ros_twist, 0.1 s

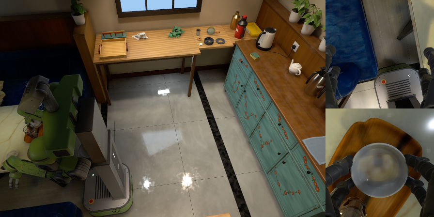R 526 -449 799, 13 -21 -97, -85 -52 0, 69, tips 19 -44 146, 18 42 146, -18 42 146, -18 -43 146. L 458 96 904, 33 -9 -94, -26 -97 0, 126, tips 18 74 147, 18 -74 147, -18 -74 147, -18 74 147. Base. Camera -444 775 2312, -9 -63 -77, -99 14 0

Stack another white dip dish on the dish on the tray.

right_twist: {linear: {x: 0.000, y: 0.000, z: 0.000}, angular: {x: 0.00, y: 0.00, z: 0.00}}
right_gripper: {position: 0.068}
right_thumb: {thumb_x: 0.001, thumb_y: -0.031, thumb_z: 0.000}
right_index: {index_x: 0.000, index_y: 0.051, index_z: 0.000}
right_middle: {middle_x: 0.000, middle_y: 0.051, middle_z: 0.000}
right_ring: {ring_x: 0.000, ring_y: -0.051, ring_z: 0.000}
left_twist: {linear: {x: -0.001, y: 0.003, z: 0.000}, angular: {x: 0.00, y: 0.00, z: 0.00}}
left_gripper: {position: 0.126}
left_thumb: {thumb_x: 0.000, thumb_y: 0.000, thumb_z: 0.000}
left_index: {index_x: 0.000, index_y: 0.000, index_z: 0.000}
left_middle: {middle_x: 0.000, middle_y: 0.000, middle_z: 0.000}
left_ring: {ring_x: 0.000, ring_y: 0.000, ring_z: 0.000}
cmd_vel: {linear: {x: 0.000, y: 0.000}, angular: {z: 0.00}}
